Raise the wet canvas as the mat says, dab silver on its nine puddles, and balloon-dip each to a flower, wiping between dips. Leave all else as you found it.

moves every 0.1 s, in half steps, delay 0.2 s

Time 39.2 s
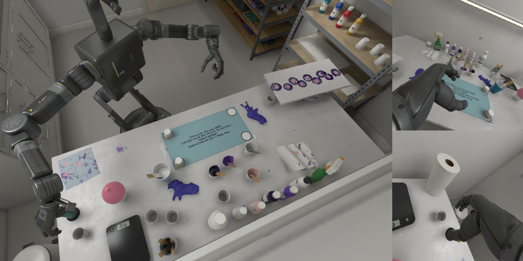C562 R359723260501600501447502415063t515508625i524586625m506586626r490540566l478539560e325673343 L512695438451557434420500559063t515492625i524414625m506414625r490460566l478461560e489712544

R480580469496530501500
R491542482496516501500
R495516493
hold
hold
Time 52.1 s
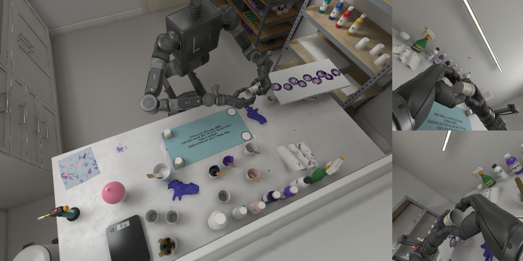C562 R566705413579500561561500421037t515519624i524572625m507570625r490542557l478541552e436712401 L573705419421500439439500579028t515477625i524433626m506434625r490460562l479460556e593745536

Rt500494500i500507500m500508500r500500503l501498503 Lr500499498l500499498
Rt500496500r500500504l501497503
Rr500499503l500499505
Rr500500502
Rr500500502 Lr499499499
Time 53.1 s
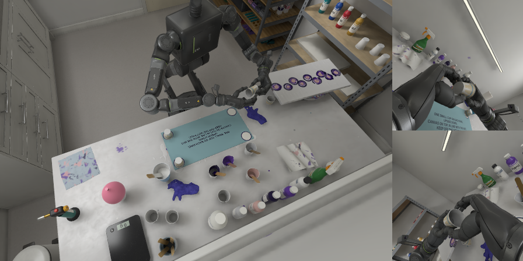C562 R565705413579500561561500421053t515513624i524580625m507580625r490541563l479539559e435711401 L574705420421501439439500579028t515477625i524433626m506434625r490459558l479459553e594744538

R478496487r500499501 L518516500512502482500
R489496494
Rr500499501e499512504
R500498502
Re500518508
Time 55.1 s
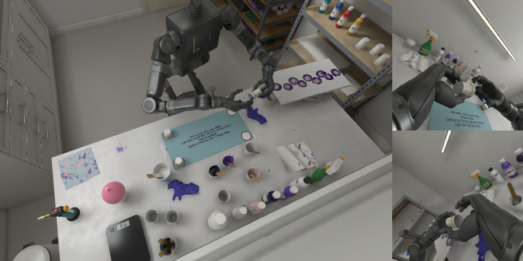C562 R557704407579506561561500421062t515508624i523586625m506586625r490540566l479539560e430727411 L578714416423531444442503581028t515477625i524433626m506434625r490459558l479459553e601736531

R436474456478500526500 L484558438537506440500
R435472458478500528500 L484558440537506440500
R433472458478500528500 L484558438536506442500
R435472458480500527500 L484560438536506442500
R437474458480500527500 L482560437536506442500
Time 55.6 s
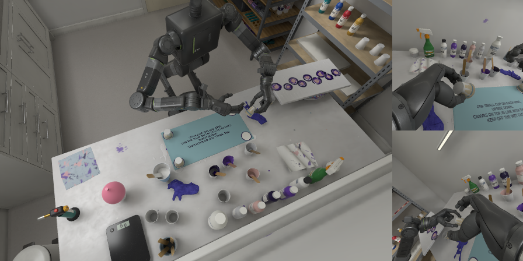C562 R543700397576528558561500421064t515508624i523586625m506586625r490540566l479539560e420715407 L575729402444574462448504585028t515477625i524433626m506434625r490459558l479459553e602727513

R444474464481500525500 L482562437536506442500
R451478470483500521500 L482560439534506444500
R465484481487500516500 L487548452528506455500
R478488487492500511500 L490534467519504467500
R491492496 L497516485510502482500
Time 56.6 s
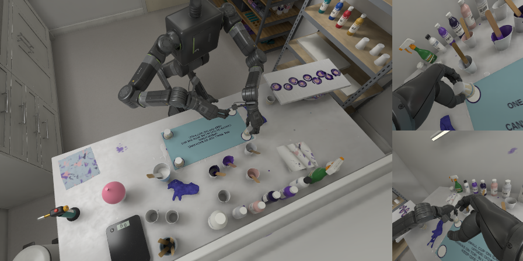C562 R525695385565557550561500421064t515508624i523586625m506586625r490540566l479539560e412701406 L572750383500600500456500590028t515477625i524433626m506434625r490459558l479459553e585711481

hold
R501498504
hold
hold
Lt502492498i499506499m500502500r500499500
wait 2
L502506502
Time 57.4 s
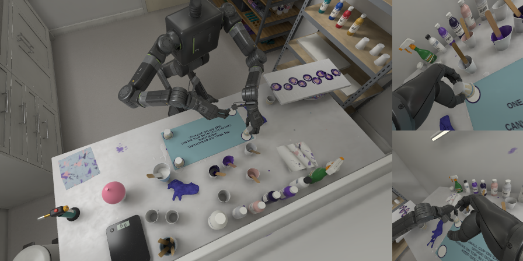C562 R525695385565557550561500421064t515508624i523586625m506586625r490540566l479539560e412701406 L572750383500600500456500590028t515477624i524433626m506434626r490458558l479459553e585711481

L502518502
L502534502e497510504
L501544504e495514503
L503548505
L501542504
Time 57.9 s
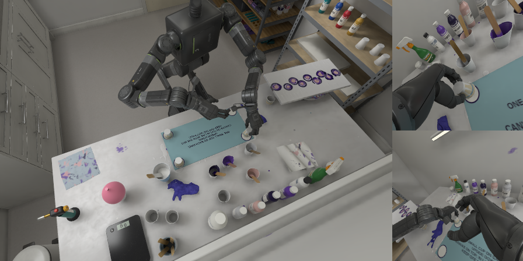C562 R525695385565557550561500421064t515508624i523586625m506586625r490540566l479539560e412701406 L573756383500600500456500590028t516477624i524433626m506434626r490458558l479459553e585713481

L502528502
L500516502t501494499i499504499
Lt500498500i500501500m500501500
Lt500501500i500499500m500499500
Lt500501500i500498500m500498500
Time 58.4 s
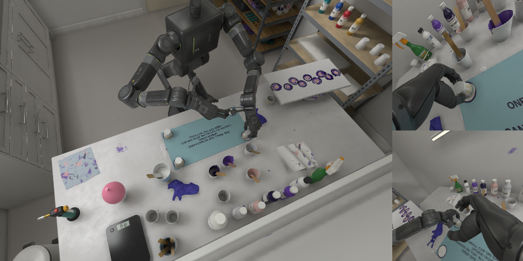C562 R525695385565557550561500421064t515508624i523586625m506586625r490540566l479539560e412701406 L573762383500600500456500590028t516477624i524433626m506434626r490458558l479459553e584716482

Lt500502500i500498500m500497500
Lt500502500i500498500m500497500
Lt500505500i500494500m500493500r500500501l500500501
Lt500508500i500491500m500490500r500501504
Lt500506500i499492499l501503503
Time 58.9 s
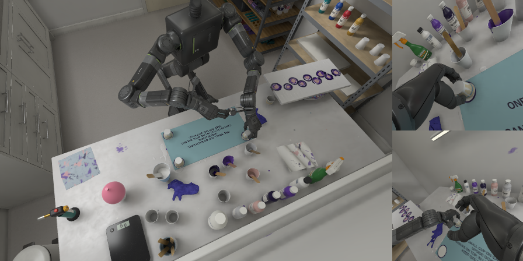C562 R525695385565557550561500421064t515508624i523586625m506586625r490540566l479539560e412701406 L573763383500600500456500590036t516481624i524429626m506430626r490458558l479459553e584716482

Lt500502500i499496499r500500504l501502504
Lr500499503
Lm500500499r500500502l500500502
L500494502r500500502l500500502
L500482502
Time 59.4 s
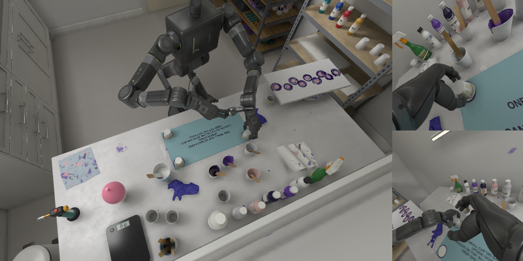C562 R525695385565557550561500421064t515508624i523586625m506586625r490540566l479539560e412701406 L573763383500600500456500590049t516485624i523421625m506422626r490458563l479461557e584716482

L501464504r500500502l500500502
L503438507498500502500r500501501
L507416516497500504500t500503500i500497500m500496500r500501501
L519408535494498511500t500507500i500492500m500492500e548476526
L535408560488496520500
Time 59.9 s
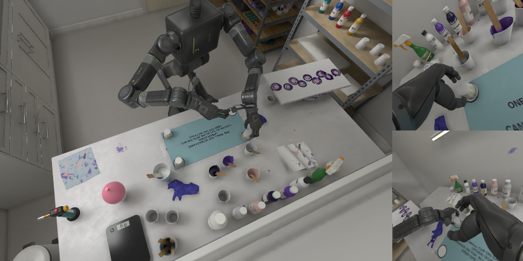C562 R525695385565557550561500421064t515508624i523586625m506586625r490540566l479539560e412701406 L573753384499600499456500590049t516486624i523421625m506421625r490459566l479461559e586713483

L548416583484494529500
L556420597481492533500
L560422604479492534500
L558424604479492534500
L558422604478492536500e555506618
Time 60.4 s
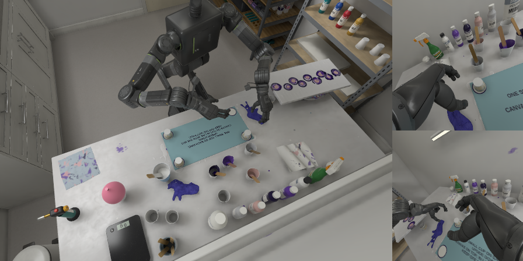C562 R526695385565557550561500421064t515508624i523586625m506586625r490540566l479539560e412701406 L582735399481597487452502587063t515492624i523414625m506414625r490460566l479461559e601713497

L556422603480494537500
L558424604478494536500
L558426604478494536500
L558424604478492536500
L557424602481492535500
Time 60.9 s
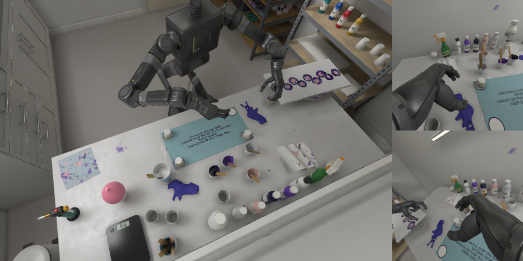C562 R525695385565557550561500421064t515508624i523586625m506586625r490540566l479539560e412701406 L596714425454583467445503583063t515492624i523413625m506414625r490460566l479461559e614715530

L555426599481492535500
L552432594481494533500
L542444576483496525500
L528460553488498518500
L513478527
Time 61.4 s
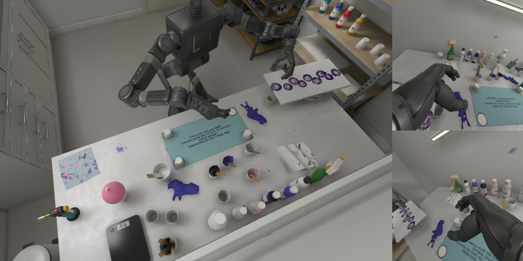C562 R526695385565557550561500421064t515508624i523586625m506586625r490540566l479539560e412701406 L607698445438563453440501580063t515492624i523413625m506414625r490460566l479461559e616713551

hold
hold
hold
hold
hold
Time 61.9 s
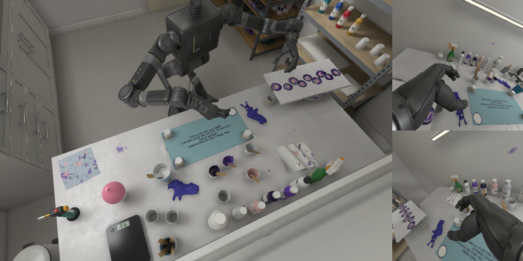C562 R526695385565557550561500421064t515508624i523586625m506586625r490540566l479539560e412701406 L609694450435558450439500580063t515492624i523413625m506414625r490460566l479461559e615712558

R514510511 Lt500496500i500503500m500503500
R532526521500498500500 Lt500495500i500505500m500505500
R560550537502496498500 Li500505500
R580568547 Lt500495500i500502500m500501500r500500499
R595580556503496496500 Lt499499500i500502500m500501500r500500501
R599582557503498495500 Lt500497500i500502500m500502500r500500499
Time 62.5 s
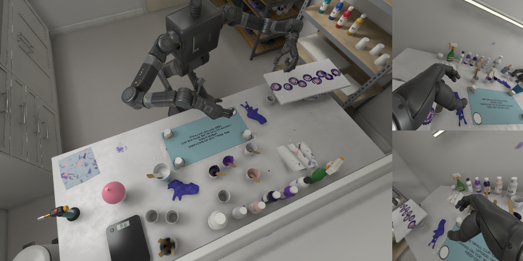C562 R535703391565556552562500422064t515508624i523586625m506586625r490540566l479539560e418707405 L609694450435558450439500579054t516487624i523418625m506419625r490460566l479461559e615712558

R600584559503496495500 Lt500501500i500501500m500501500r500500501
R598584559 Lt500501500
R596582559503496496500
R598582559503498496500
R597584557503498496500
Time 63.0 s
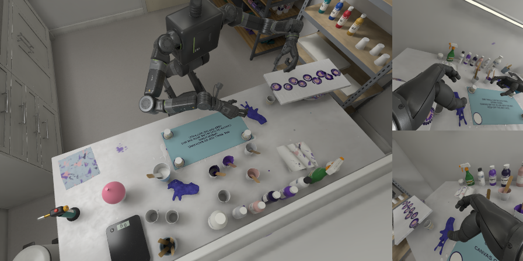C562 R559723405565553555565500424064t515508624i523586625m506586625r490540566l479539560e437723406 L610695450435558450439500580052t515487624i523419625m506419625r490460566l479461560e615712558

R597582557503498496500e585556532
R597584557503498496500e586550536
R597580557503498496500
R597582557503496496500
R589576553503498496500
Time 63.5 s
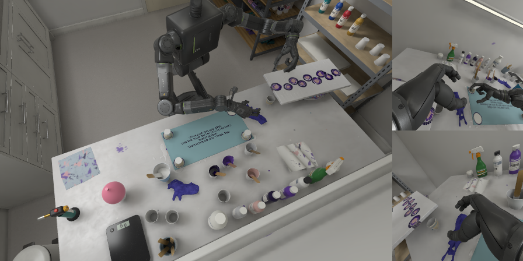C562 R583743419565549558567500426064t515508624i523586625m506586625r490540566l479539560e458736414 L610695450435558450439500579052t515487624i523419625m506419625r490460566l479461560e615712558

R571562543501498496500
R549542530
R524520513500500498500
hold
L496498499
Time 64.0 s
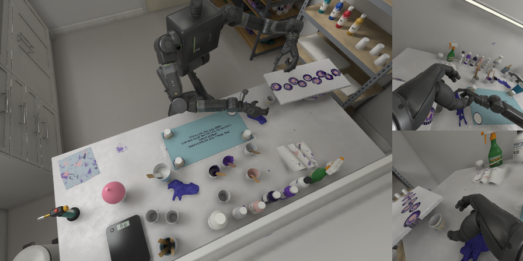C562 R599757428564547560568500427064t515508624i523586625m506586625r490540566l479539560e473741422 L610695450435558450439500579052t515487624i523419625m506419625r490460566l479461560e615712558

hold
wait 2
R496498499
R495498497 L496498499
hold
hold
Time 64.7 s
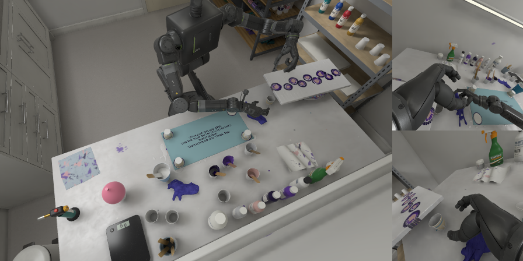C562 R599757428565547560568500427064t515508624i523586625m506586625r490540566l479539560e473741422 L610695450435558450439500579052t515487624i523419625m506419625r490460566l479461560e615712558

hold
R507502507
R517510518
R530520533
R542528543
R550528553
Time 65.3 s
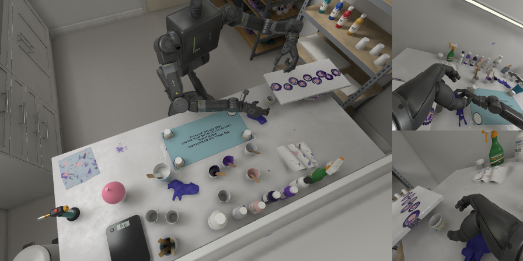C562 R601758430564547560568500427064t515508624i523586625m506586625r490540566l479539560e475742424 L610695450435558450439500580052t515487624i523419625m506419625r490460566l479461560e615712557

R556524556
R552518554
R546510544
R532508531e534494521
R519504518t500503500i500497500m500497500e521492506
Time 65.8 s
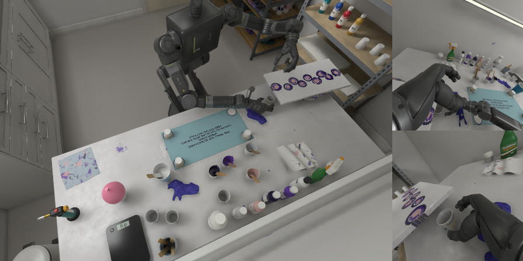C562 R612764441564547560568500427064t515508624i523586625m506586625r490540566l479539560e486744433 L610695450435558450439500579052t515487624i523419625m506419625r490460566l479461560e615712557

R507500507t500509500i500492500m500492500e510494500
Rt500513500i500488500m500488500e504498503
Rt500512500i500488500m500488500
Rt500510500i500488500m500488500
Rt500499500i500499500m500499500
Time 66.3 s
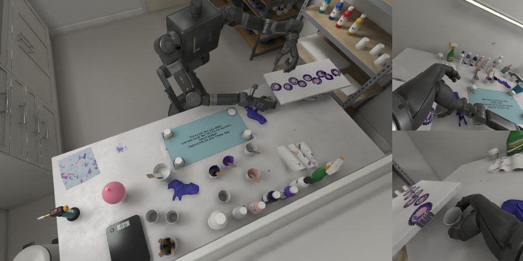C562 R617765445565547560568500427045t515517624i523577625m506577626r490540566l479539560e491743436 L610695450435558450439500580052t515487624i523419625m506419625r490460566l479461560e615712557

Rt501505499i500499499m500500499r500500499l500500499
Rt501508498m500500498r500500497l501500497
R496498499t501510499i500496500m500496499 L496496499500498502500
R486494491t500507499i499495500r500500497 L491496494498498502500
R474490478r500500497l501500497 L484496487493496503500
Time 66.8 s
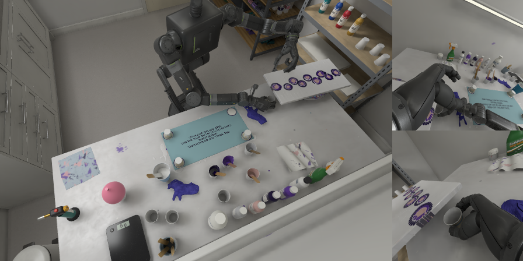C562 R617766445565547560568500427042t515518624i524575625m506575625r490540565l479539559e491743436 L610695450435558450439500580052t515487624i523419625m506419625r490460566l479461560e615712557

R454484458 L477496475489492504500
R438478444t500507499i500496499r500500497 L469494463485488505500
R430468434r500501497l500501498 L457490450480486508500
R429456436504502499500e434482442 L451490441478484510500
R435440438517506497500e440480447 L447490438475482511500
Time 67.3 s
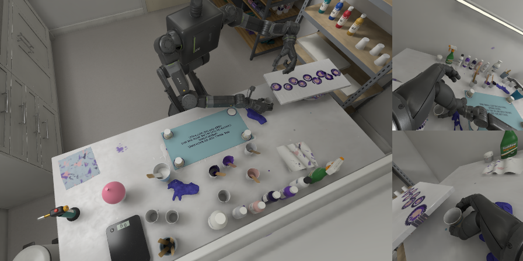C562 R610763438565547560568500427039t515519624i523574626m506573625r490540561l479539555e483743430 L606694445436553444435503576052t515487624i523419625m506419625r490460566l479461560e615715556

R441428441533510497500 L448490436473482511500
R447414442550514496500t500507499i500496500m500496499r499501499l500501499 L446490436473482511500
R449406442560520494500 L446490436473482511500
R451402443567522493500 L446492436473480511500
R450402445569522494500 L446490436473480511500
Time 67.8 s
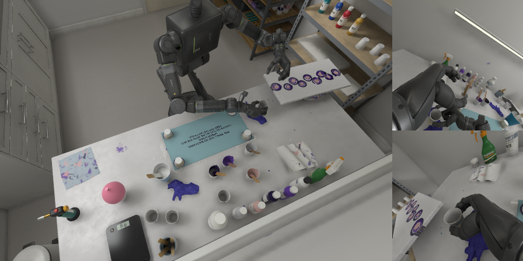C562 R596749424569535563563513424038t515520624i524573625m506572625r490541558l479540553e469740420 L595691430441534427425511565052t515487624i523419625m506419625r490460566l479461560e609727544

R452400445571522494500 L446490434473480511500
R452402445569522494500 L450490437476480509500
R454402448569522494500 L454492444478482510500
R453402450569522494500e485494493 L461492453480486508500e425532446
R453398450569524494500e490492490 L470496465485490505500e454516466
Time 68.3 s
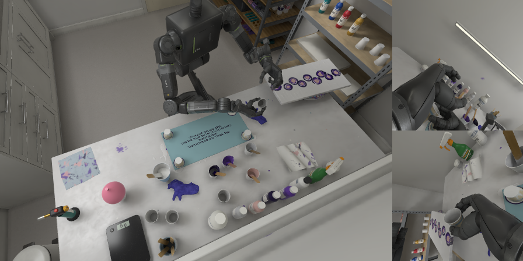C562 R585724410582496557551552432037t515520624i524572626m506572625r490541558l478541552e461740418 L583689414452512413415516550052t515487624i523419625m506419625r490460566l479461560e591744523

R455398452569524494500 L482496480491492502500e475506481
R456400454567522493500 L491498492496496501500e486504489
R458404457564520495500 Le495502495
R466422465552518494500
R477442475538514496500
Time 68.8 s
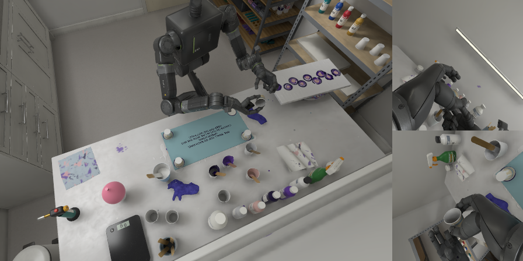C562 R573698395590464526543583464037t515520624i524572626m506572625r490541558l478541552e459738416 L577688406459500409410518541052t515487624i523419625m506419625r490460566l479461560e579748515

R488470489521506498500t502508499i499496499m500496499r500501499 L500496502
R495486497508502500500
hold
hold
hold
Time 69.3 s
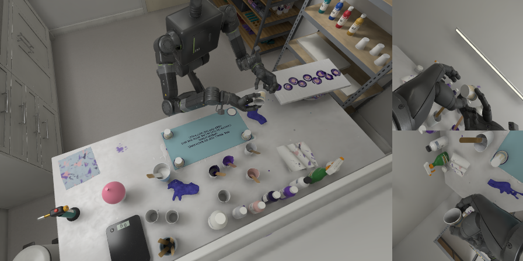C562 R569688390590459510543588481036t516521624i523572625m506571625r490542557l478541552e461736414 L577688406459500409410518541052t515487624i523419625m506419625r490460566l479461560e579748515

hold
hold
R501498504 L501498504
Rt499507499
R501498504
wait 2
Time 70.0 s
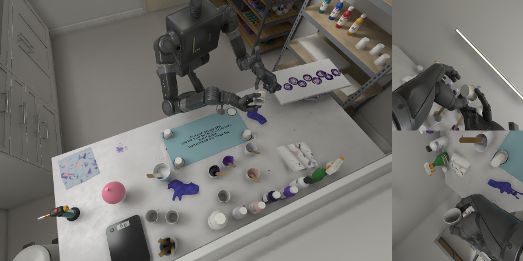C562 R569688390590458511543588481035t515521624i523572625m506571625r490542557l478541552e461736414 L577688406459500409410518541052t515487624i523419625m506419625r490460566l479461560e579748515

L495498493e503494495
L490498482e505490487
L483496464e505484475
L479496455e505482466
L480498459e504482468
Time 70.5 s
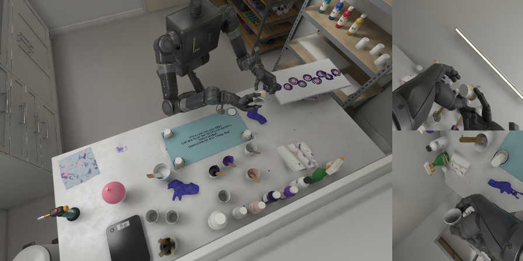C562 R569688390590458511543588481035t515521624i523572625m506571625r490542557l478541552e461736415 L576688402459500409410518541052t515487624i523419625m506419625r490460566l479461560e580747513

L484500470t500497500i500503500m500502500e504486478
L491498486t500492500i500508500m500508500e502492488
Lt500488500i500512500m500512500e501496496
Lt500489500i500512500m500512500
Lt500499500
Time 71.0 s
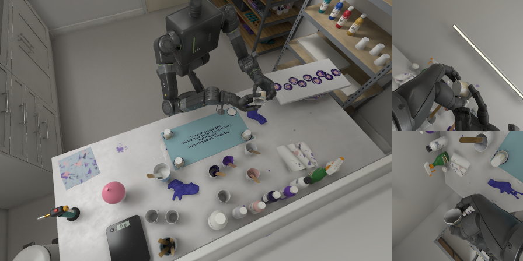C562 R569688390590458511543588481035t515521624i523572625m506571625r490542557l478541552e461736415 L573688396459500409410518541039t515481625i523427625m506426625r490460566l479461560e581744508

Lt500497499i500500499m500498500r500500499l500500499
Rt501505499i500498499m500497499 Lt500495498r500500497l501500497
Rt500502500i500499500m500499500 Lt500491498i500502499m500500499
Rt500499500i500501500m500501500 Lt500494499i500504500m500503499r500500497
Rt500499500i500502500m500501500 Li499506500r500500497l500499498
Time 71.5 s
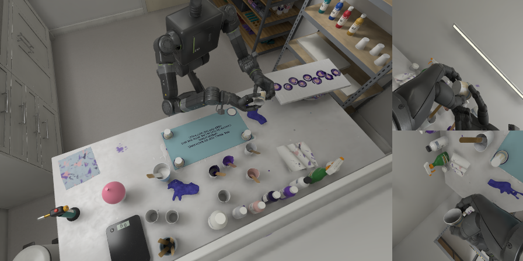C562 R569688390590458511543588481036t515521624i523571625m506571625r490542557l478541552e461736415 L573688396459500409410518541036t515479624i524427625m506428625r490460565l479461558e581744508

Rt500498500i500502500m500502500
Rt500498500i500503500m500502500 Lt501495500r500499498
Rt500495500i500505500m500507500r500499501l500500501 Ll500499499
Rt501493500i500506500m500508499r500500502 Lt501494499r500499499
Rt501495500m500506500r500498506l500498505 Li500503499
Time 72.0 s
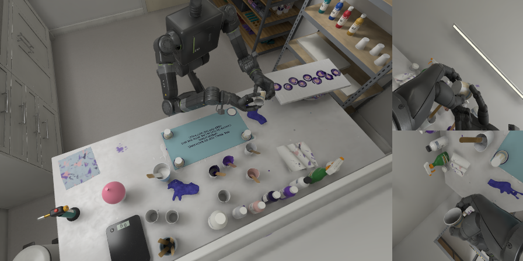C562 R569688390590458511543588481044t514517624i524576625m506576626r490542557l478541552e461736415 L573688396459500409410518541033t515478624i523430626m506430625r490459561l479460555e581744508

Rt501498500m500502500
R498498502i500501500r500500504l500500503 L501498504
R489500494r500500502l501500502 L505498515e520496514
R479504485498500500500t500498500i500503500m500502500r500500502l501500502 L510502529500502498500e535494530
R462508478489496502500t500495500i500506500m500505500r500500502l501499502 L510514543507508487500
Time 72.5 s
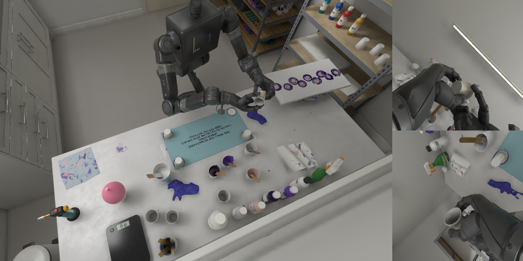C562 R569688390590458511543588481053t515512624i524580625m506581625r490541563l478540557e460736414 L573688396459500409410518541033t515478624i524430625m506430625r490459560l479459555e582744509

R450510475479492504500r500500502 L504530550515516477500
R443508478462488506500l500500501 L492548549522524462500r500500499
R446504487449484510500 L481562541528532453500t500494499i499504499l500500499
R448502493438480512500 L474572536531536447500t500493499m500503499r500499498
R450498496436478511500 L475572532533536448500l500500498
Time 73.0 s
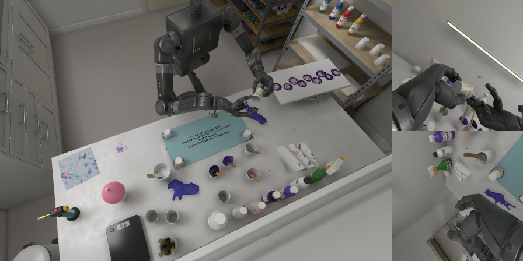C562 R559691385591464522542585468063t515508624i524586625m506586625r490540566l479539559e452735413 L573695406450518415420528553032t515477624i524430625m506430625r490459560l479459555e595739520

R449498498434478511500 L471574533534536446500t501493499r499499498e575392532
R449496498436478511500 L471574531534536446500
R449498500436480511500 L471574533534536446500
R451498500436478511500 L469574530534536446500
R451500502436478511500 L467574530534536446500t501494499m500502500
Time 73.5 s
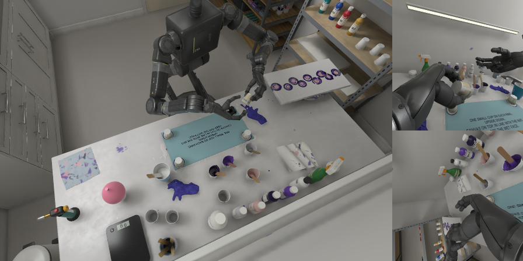C562 R545692385586496551543561433063t515508624i524586625m506586625r490540566l478539560e438727408 L566717415448565445459538583032t515477624i523430625m506430625r490458558l478459552e616713531

R451498500434478511500 L467576530534536446500t500495500i500503500
R451496502434478511500 L465576532534536446500t500496500r500500501l501500501
R453496502434480511500 L465574532533536448500
R454496505436480511500 L463574531533536448500r500501501
R456498505441480510500 L465574530531534449500e484472431
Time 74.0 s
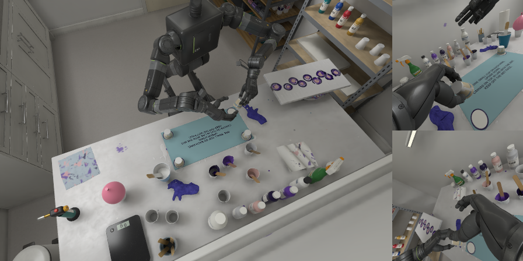C562 R535694385576529558551529419063t515508624i524586625m506586625r490540566l478539560e431722407 L559735422469592475495524597032t515477625i523430625m506430625r490458558l478459553e618702524

R466498505453484509500 L471558523525526460500
R474498505468488508500 L480542516516518471500
R489498504483494505500 L492520511509510486500
hold
R501498504
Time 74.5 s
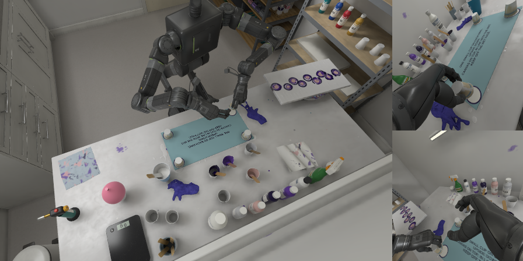C562 R526695385565557551561501421063t515508624i524586625m506586625r490540566l478539560e423717407 L554750428499600499522501598032t515477625i524430626m506430625r490459559l479459553e615696511

hold
hold
L498506502
L498516502
L498534500
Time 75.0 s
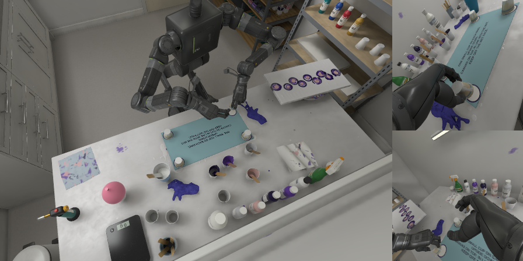C562 R525695385565557550561500421063t515508624i524586625m506586625r490540566l478539560e423716407 L554750429500600500523500597032t515478625i524430626m506430625r490459559l479459553e614696510

L500544500
L500548500
L500540502
L500528502
L502516502t501496499i500502500m500501500
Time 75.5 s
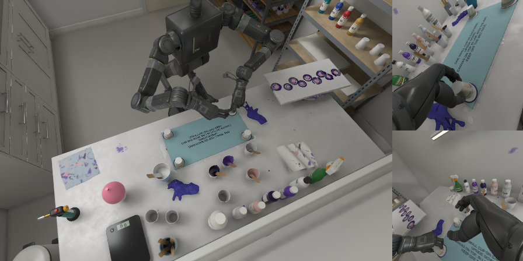C562 R526695385565557550561500421063t515508624i524586625m506586625r490540566l478539560e423716407 L554759428500600500523500597032t515478625i524430626m506430625r490459559l479459553e613701510

Lt500499500i500501500
Lt500501500i500499500m500499500
Lt500502500i500499500m500499500
Lt500502500i500498500m500498500
L500498502t500502500i500497500m500497500
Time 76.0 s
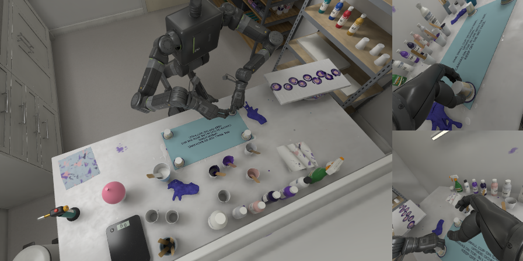C562 R525695385565557550561500421063t515508624i524586625m506586625r490540566l478539560e423716407 L554762428500600500523500597035t515479625i524429626m506429625r490459559l479459553e613704510

Lt500505500i500494500m500494500r500500501l500500501
Lt500505500i500494500m500494500r500501503
Lr500502503l500501502
Lr500502504
Ll500500502
Ll500500502
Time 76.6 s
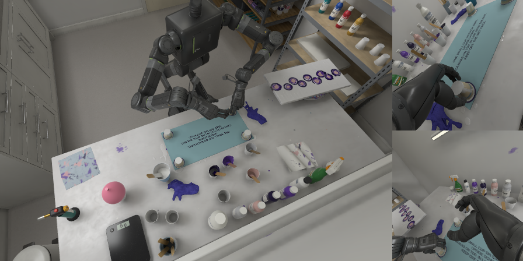C562 R525695385565557550561500421063t515508624i524586625m506586625r490540566l478539560e423716407 L554763428500600500523500597047t515485625i524422626m506422626r490460561l478460555e613704510

L500496502r500500502
L500482502l500500502
L502464502r500499501e507474497
L505436505500498502500r500499501
L513416507499494506500t500502500i500498500m500498500l501500501
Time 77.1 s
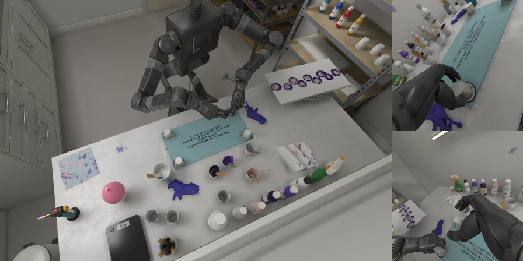C562 R526695385565557550561500421063t515508624i524586625m506586625r490540566l478539560e423716407 L554760428500600500523500597048t515485625i524422626m506422626r490461565l478460558e613702510

L534404515497486516500t500507500i500492500m500492500
L560404525495478525500
L583406535490468537500l500501501
L594408540489464545500e532474623
L599410543490462547500e523474627
